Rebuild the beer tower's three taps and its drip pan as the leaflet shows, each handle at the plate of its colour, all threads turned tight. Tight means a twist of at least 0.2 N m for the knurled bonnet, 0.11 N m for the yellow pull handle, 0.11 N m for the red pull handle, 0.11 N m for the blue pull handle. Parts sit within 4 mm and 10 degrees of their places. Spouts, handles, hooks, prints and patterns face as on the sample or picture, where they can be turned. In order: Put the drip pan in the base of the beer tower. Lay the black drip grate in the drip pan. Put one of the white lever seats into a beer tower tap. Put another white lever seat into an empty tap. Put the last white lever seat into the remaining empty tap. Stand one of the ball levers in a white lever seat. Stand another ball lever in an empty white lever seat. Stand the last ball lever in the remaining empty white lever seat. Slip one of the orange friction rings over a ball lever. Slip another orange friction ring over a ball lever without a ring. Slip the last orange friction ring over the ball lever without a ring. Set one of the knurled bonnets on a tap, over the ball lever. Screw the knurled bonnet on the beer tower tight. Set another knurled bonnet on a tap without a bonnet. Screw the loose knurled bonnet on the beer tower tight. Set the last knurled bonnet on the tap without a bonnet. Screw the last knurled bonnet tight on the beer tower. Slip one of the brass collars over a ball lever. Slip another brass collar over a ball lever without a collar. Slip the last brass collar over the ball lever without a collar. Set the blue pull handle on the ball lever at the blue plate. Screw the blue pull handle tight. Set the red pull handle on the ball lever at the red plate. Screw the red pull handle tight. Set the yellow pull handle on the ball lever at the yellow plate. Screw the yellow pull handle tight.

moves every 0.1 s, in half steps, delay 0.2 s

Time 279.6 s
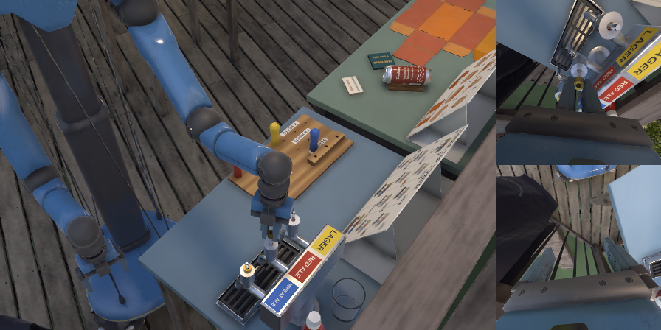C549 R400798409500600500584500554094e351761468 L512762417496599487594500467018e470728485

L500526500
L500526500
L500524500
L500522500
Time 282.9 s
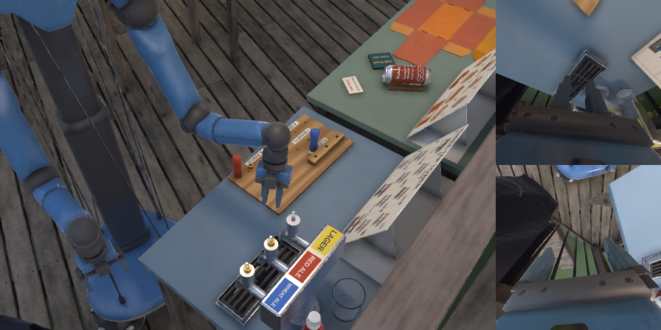C549 R400798409500600500584500554094e351761468 L514786461493597477596500472030e458756520

L505540596492496503500
L503538596492496503500
L498540598493496501500
L492538597493496501500
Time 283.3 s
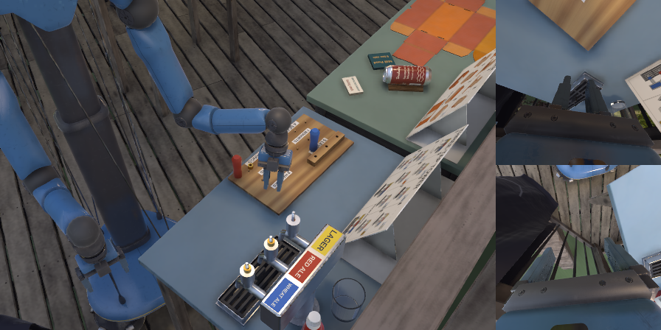C549 R400798409500600500584500554094e351761468 L516797485492595469597500475030e451760533

L483540596493498501500
L476540592495498502500
L466540590497496501500
L457540586497498501500
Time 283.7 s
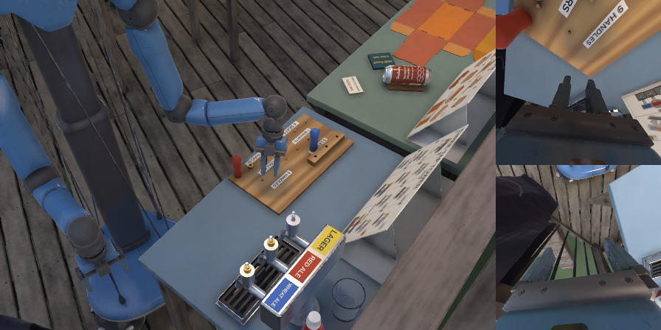C549 R400798409500600500584500554094e351761468 L514806506492593464597500477030e442763541

L447540579496498500500
L445536569497498501500
L455528552
L470520533500500500500
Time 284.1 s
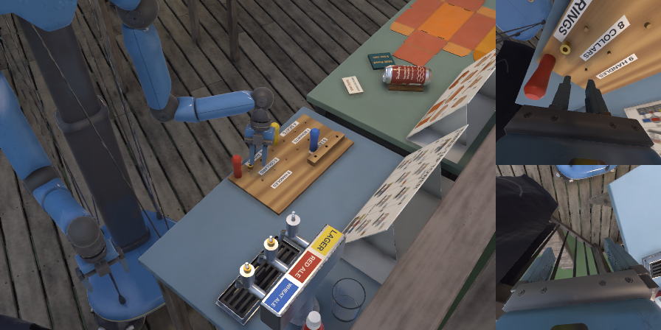C549 R400798409500600500584500554094e351761468 L503814524492591460598500480030e430764544

L485510515
hold
hold
hold
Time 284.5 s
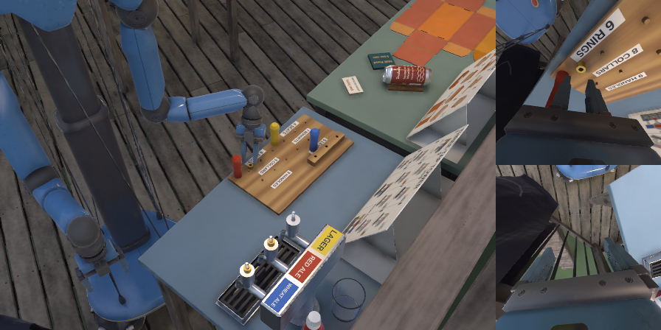C549 R400798409500600500584500554094e351761468 L498818531492591460598499480030e423764544

hold
L500504500
L502526501
L502548501
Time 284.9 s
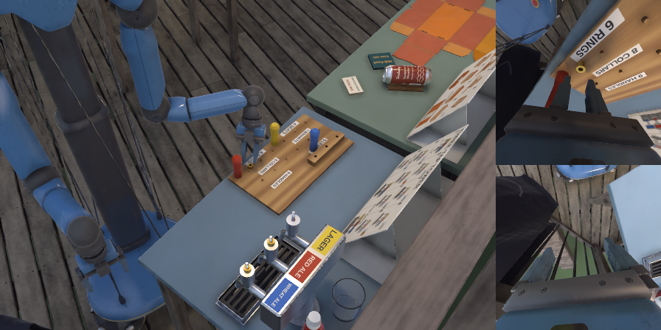C549 R400798409500600500584500554094e351761468 L498818530492591460598500480030e423764544

L502544501
L500528500
L500512500
hold
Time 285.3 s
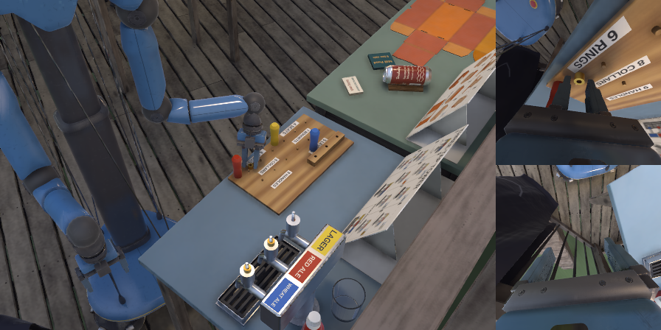C549 R400798409500600500584500554094e351761468 L498826530492591460598500480030e424764544

hold
L500500500500500500485
L500500500
hold
hold
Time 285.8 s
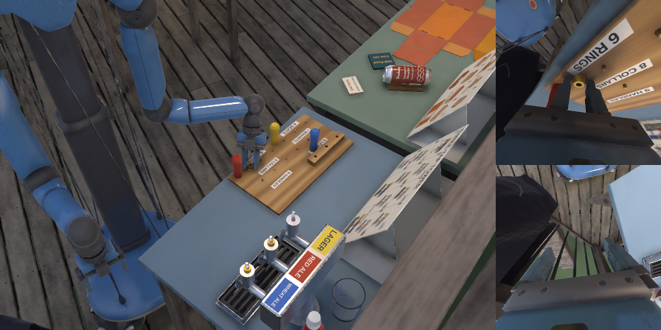C549 R400798409500600500584500554094e351761468 L498827530492591460598500480030e424764544

hold
hold
L500496500
L500484500
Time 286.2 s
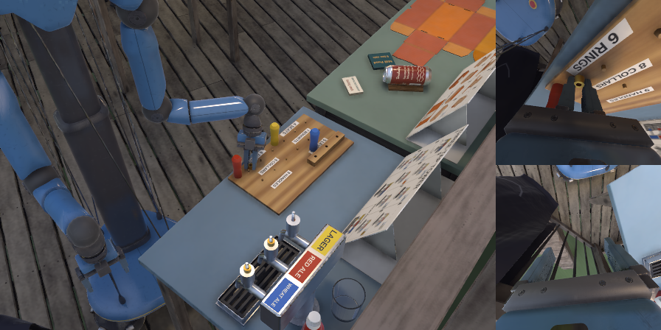C549 R400798409500600500584500554094e351761468 L498827530492591460598500480018e424764544

L501468498
L508446486
L518430469500498500500
L527426449500496500500
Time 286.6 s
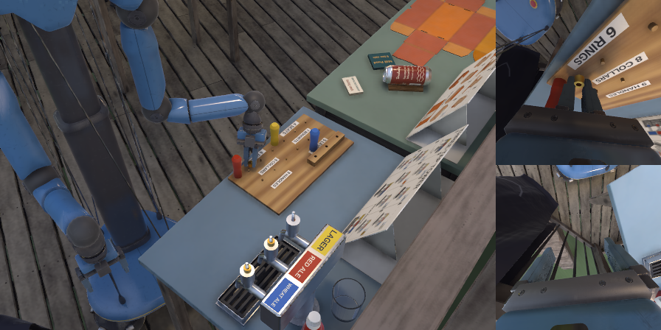C549 R400798409500600500584500554094e351761468 L498824530492591460598500480018e424764544

L535430432500494500500
L538434421500494500500
L535438417499494502500
L530440415499492502500
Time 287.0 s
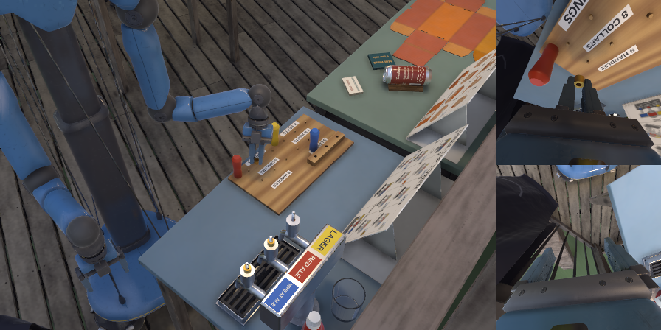C549 R400798409500600500584500554094e351761468 L505806518494592460599499483018e429764544

L527440411498492499500
L525442410498492499500
L523442410500492500500
L523442410500490500500
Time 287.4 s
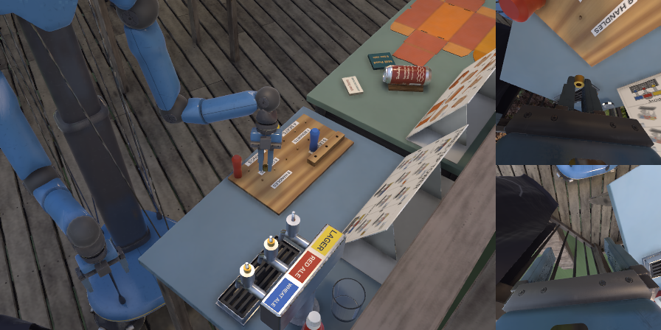C549 R400798409500600500584500554094e351761468 L512793498496592460599500489018e439764541

L523444410498490499500
L521444409497492501500
L521442409497492501500
L523444410500492500500
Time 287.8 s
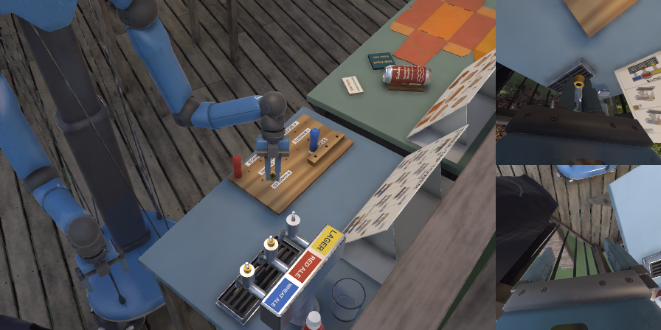C549 R400798409500600500584500554094e351761468 L517781478499592460600500496018e450761534

L523444410500492500500
L523444410498494499500
L523444410498494499500
L524446412500494500500
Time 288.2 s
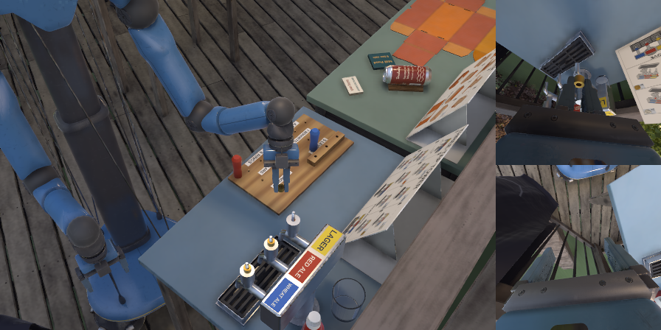C549 R400798409500600500584500554094e351761468 L521770460500592460600500501018e462754522

L524448417
L520458432498498499500
L512470453
L505486478
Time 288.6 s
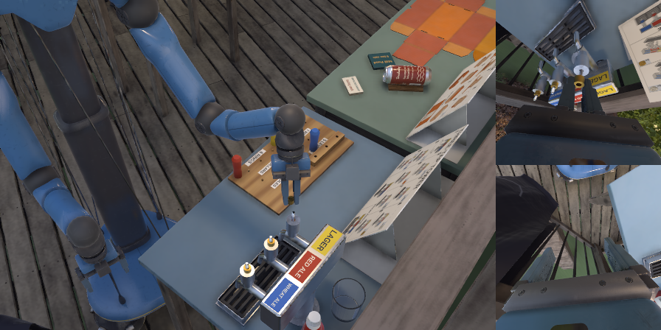C549 R400798409500600500584500554094e351761468 L526758441502592460600500505018e471744508

hold
L499498502
hold
L500502500
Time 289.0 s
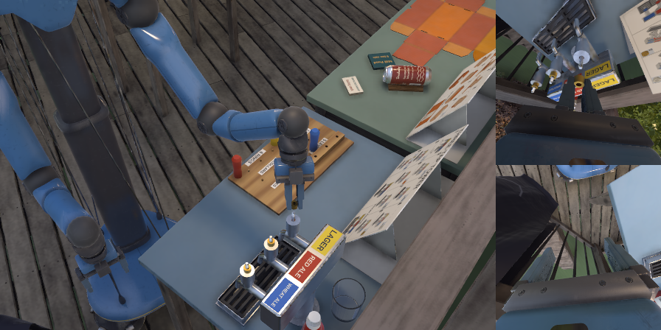C549 R400798409500600500584500554094e351761468 L528755434502591459600500506018e474740504

L500516500
L500530500
L501530503
L501522503
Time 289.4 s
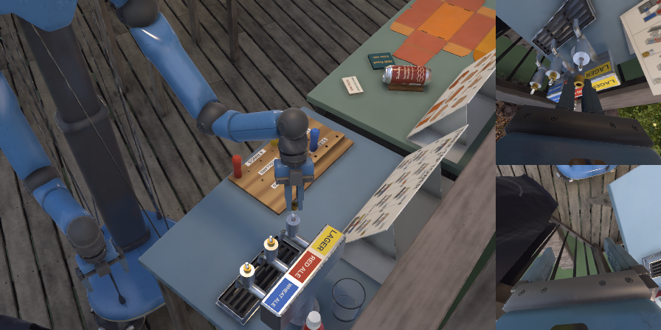C549 R400798409500600500584500554094e351761468 L528757434502591459600500505018e474741504

L499516502
L499516502
L500520500
L500526500
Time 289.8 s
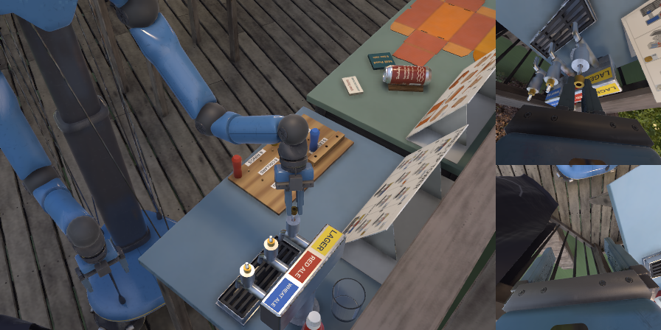C549 R400798409500600500584500554094e351761468 L528762434502591459600500506018e472742505

L498528499
L500526500
L499520502
L499512502
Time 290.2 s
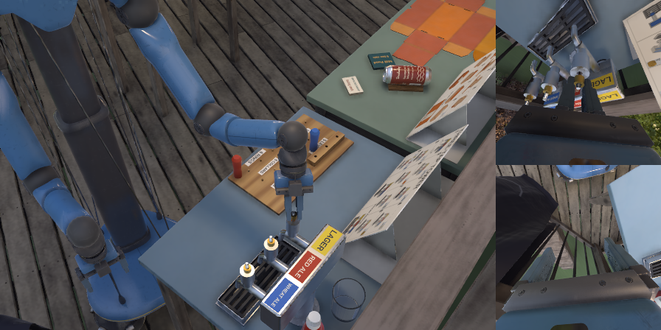C549 R400798409500600500584500554094e351761468 L528768434502591459600500505018e471744506

L499506502
hold
hold
L500502500502500501512
hold
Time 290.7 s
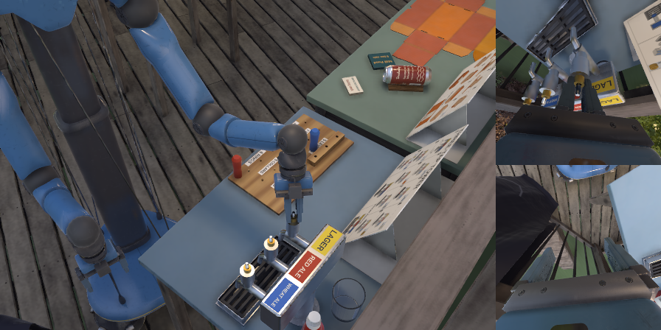C549 R400798409500600500584500554094e351761468 L528770434502591459600500506018e470745507

hold
hold
hold
hold
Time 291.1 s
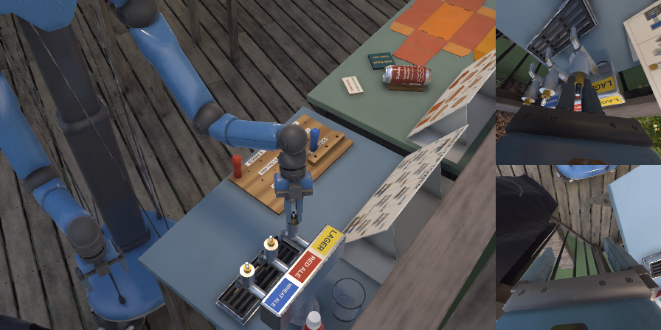C549 R400798409500600500584500554094e351761468 L528770434502591459600500506018e470744507

L500488500
L500470500
L499456502
L500452504
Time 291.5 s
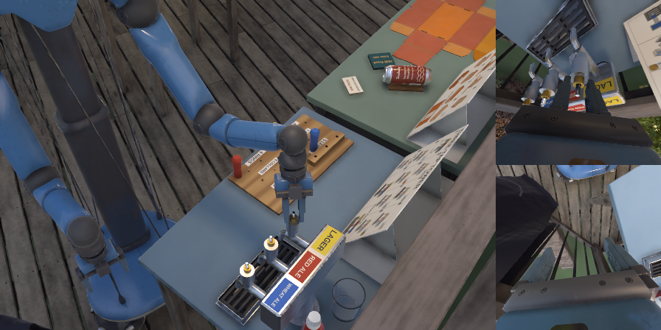C549 R400798409500600500584500554094e351761468 L528770434502591460600500506030e470744507

L504462520
L510478542
L514494566500500500515
L519504585
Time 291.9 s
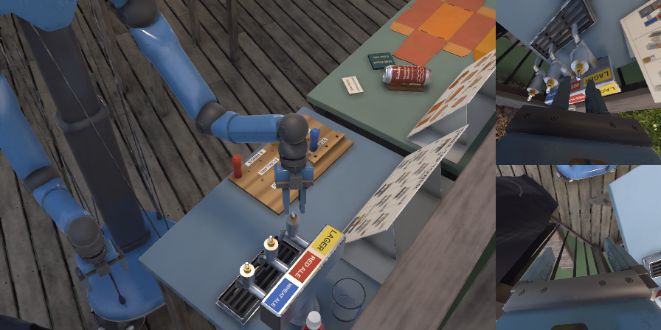C549 R400798409500600500584500554094e351761468 L529760436502591460600500506030e473742506

L524512598
L522520602
L523526600
L523532596
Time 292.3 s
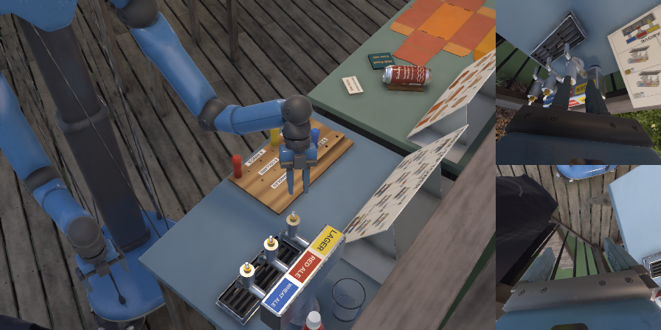C549 R400798409500600500584500554094e351761468 L533761454502591459600500506034e473747515

L524536594
L524540594
L524542592
L523544591
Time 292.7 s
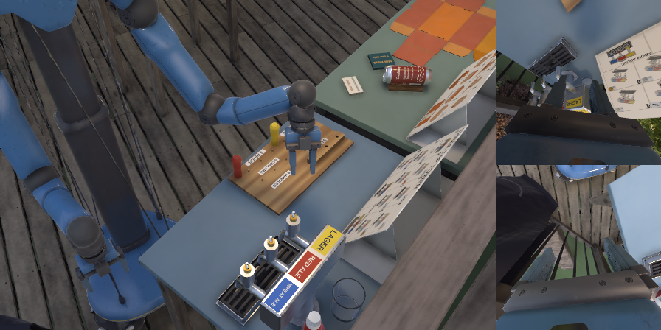C549 R400798409500600500584500554094e351761468 L538768475502591459600500506045e471751526

L522542593
L522542593
L523542591
L523542591
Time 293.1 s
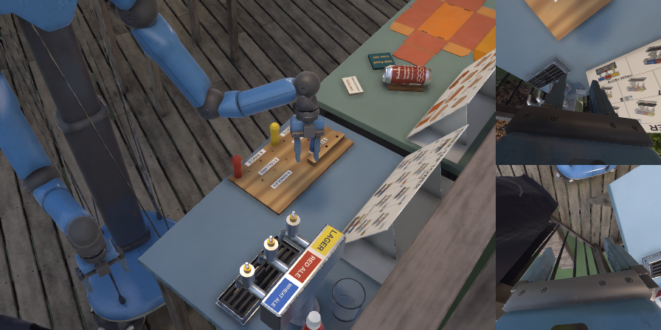C549 R400798409500600500584500554094e351761468 L543777496502591459600500506045e469753535

L524540594
L523538596
L524536594
L523536596
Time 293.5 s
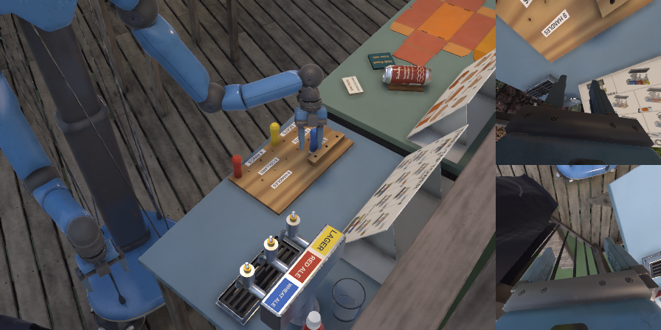C549 R400798409500600500584500554094e351761468 L547785514502591459600500505045e470754543

L521534595
L520534592
L519528579
L515522559
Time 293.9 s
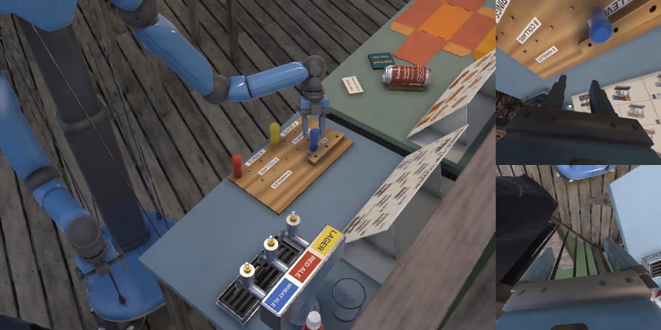C549 R400798409500600500584500554094e351761468 L553795537502591459600500505045e473751550

L508512536
L502504514
L499500502500500500500
hold
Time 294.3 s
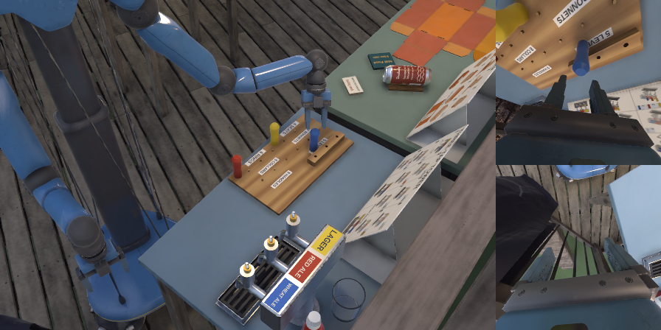C549 R400798409500600500584500554094e351761468 L556800551502591459600500505045e477748556

hold
L501546498
L501590498
L498582499
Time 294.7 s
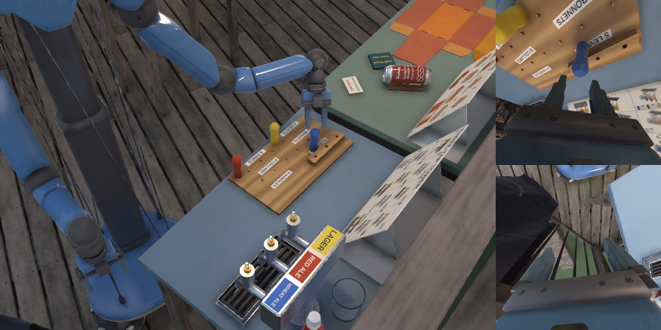C549 R400798409500600500584500554094e351761468 L556800551502591459600500505045e477748556

L500548500
L500520500
L500504500
hold
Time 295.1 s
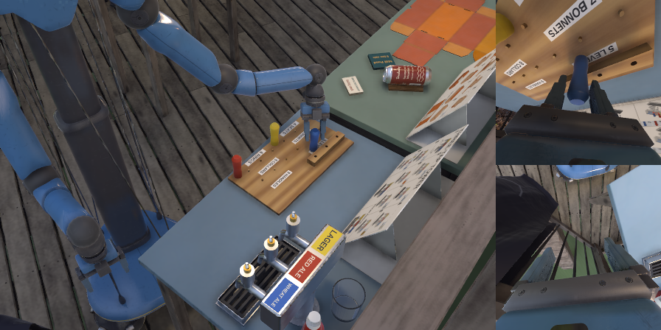C549 R401798409500600500584500554094e351761468 L556816551502591459600500505045e479747557

L500498500500500500460
L500500500500500500460
L500500500500500500460
hold
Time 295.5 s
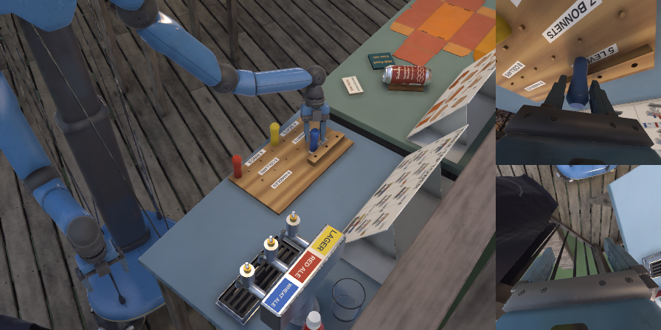C549 R400798409500600500584500554094e351761468 L556816551502591459600500505045e479747557

L500500500500500500490
L499500502500500500490
L499496502500500500490
L500482500
L499464497
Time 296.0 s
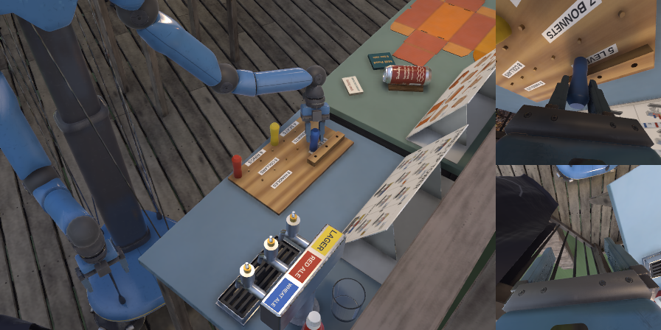C549 R400798409500600500584500554094e351761468 L556816551502591459600500505037e479747557

L491446485
L482436468
L470438445
L459442425
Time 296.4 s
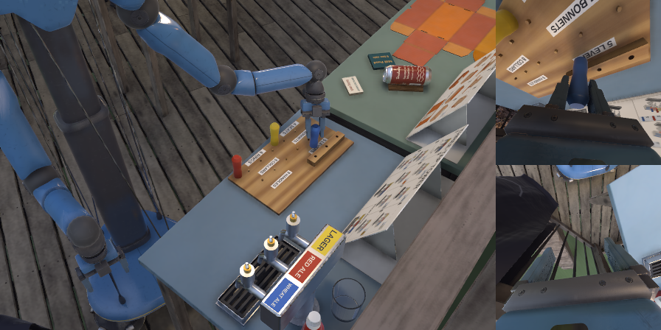C549 R401798409500600500584500554094e351761468 L556811551502591460600500506037e477749556

L453450413
L453456409
L454460407
L456460408
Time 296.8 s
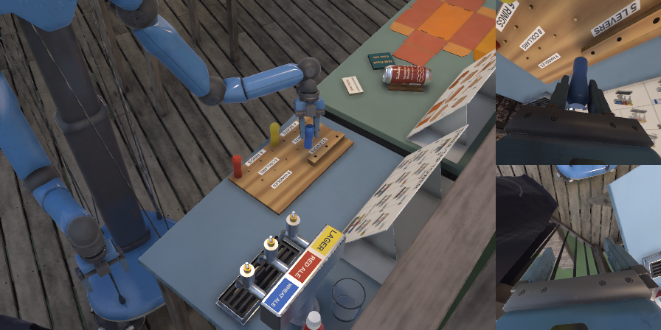C549 R400798409500600500584500554094e351761468 L548796535503592460600500506037e468754549

L457462406
L457462404
L459464405
L462464404
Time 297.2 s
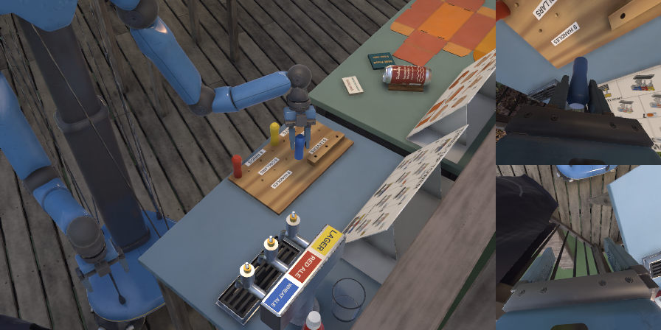C549 R400798409500600500584500554094e351761468 L538787515502592460600500506037e461758542

L462464404
L465464403
L466464404
L467462402
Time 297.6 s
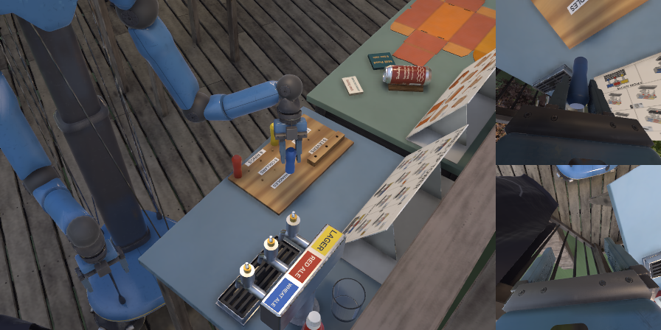C549 R400798409500600500584500554094e351761468 L529779493502592460600500506037e458759536

L467462402
L467462402
L469462403
L469462403
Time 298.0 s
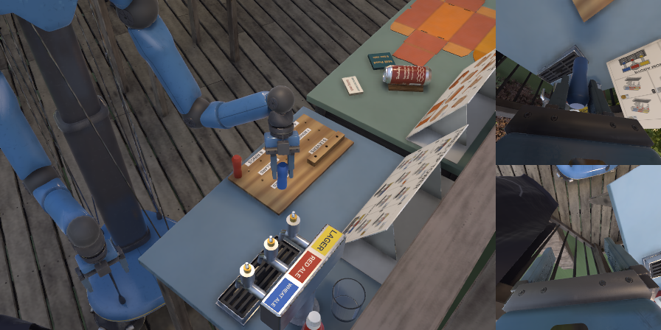C549 R400798409500600500584500554094e351761468 L522771472502591460600500506037e459757527

L469460403
L468458405
L468458405
L468456405
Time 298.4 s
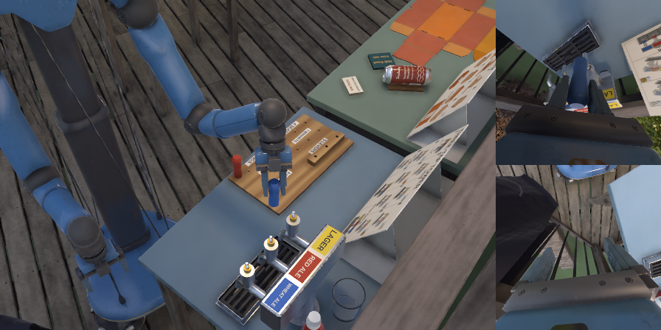C549 R400798409500600500584500554094e351761468 L516764453502591460600500505036e462753516

L468456405
L467454406
L467452406
L467452408
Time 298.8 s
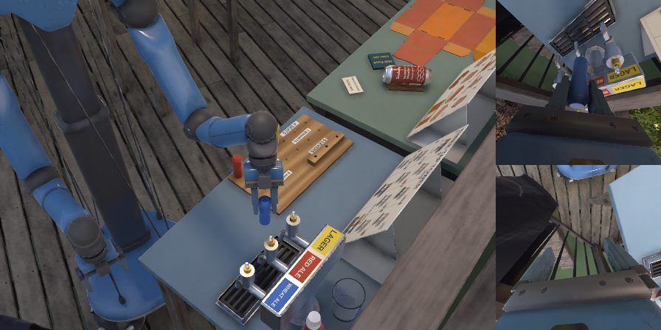C549 R400798409500600500584500554094e351761468 L509755431502591460600500505036e464745502

L466452410
L469454414
L474464431
L482476452
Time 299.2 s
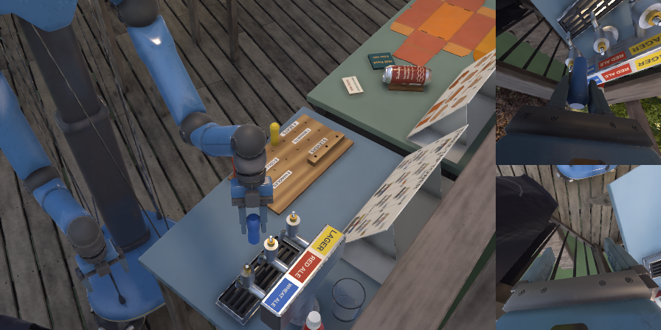C549 R400798409500600500584500554094e351761468 L501744408502591460600500505036e464734487

L493486477
hold
hold
hold
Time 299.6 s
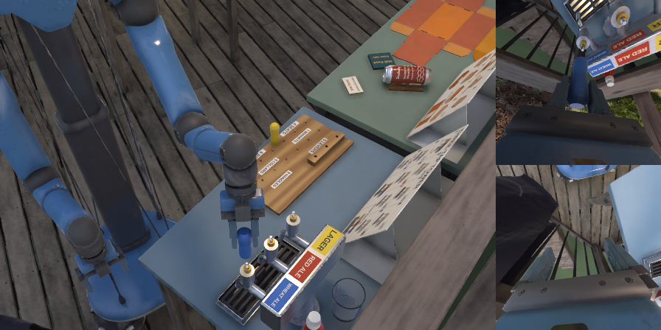C549 R400798409500600500584500554094e351761468 L497738397502591459600500505036e463727480

hold
L498500499501500498500
L498510499
L500528500
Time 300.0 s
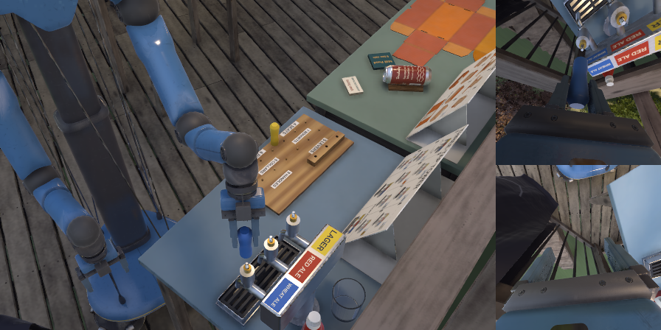C549 R400798409500600500584500554094e351761468 L497738397502591459600500505036e463727480

L501542503
L503546503
L501540503
L500528500
